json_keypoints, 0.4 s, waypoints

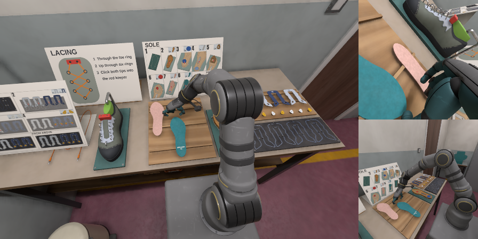R 474 123 54, 5 0 -100, 1 100 0, 35, tips 12 7 94, 12 72 95, 5 37 62. Base. Camera 13 150 647, 59 -7 -80, -12 -99 0
{"arm": {"points": [468.4, 123.2, 173.6, 474.2, 95.8, 53.7, 474.5, 150.7, 53.8], "thumb": [12.2, 6.7, 93.8], "index": [12.4, 71.6, 94.6], "middle": [5.3, 36.7, 62.4]}, "base": [0.0, 0.0, 0.000]}

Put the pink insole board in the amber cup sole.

{"arm": {"points": [485.0, 204.3, 159.1, 484.5, 177.2, 39.0, 485.2, 231.8, 39.1], "thumb": [12.1, 6.8, 93.6], "index": [12.4, 71.8, 94.6], "middle": [5.4, 36.7, 62.5]}, "base": [0.1, -0.1, 0.000]}
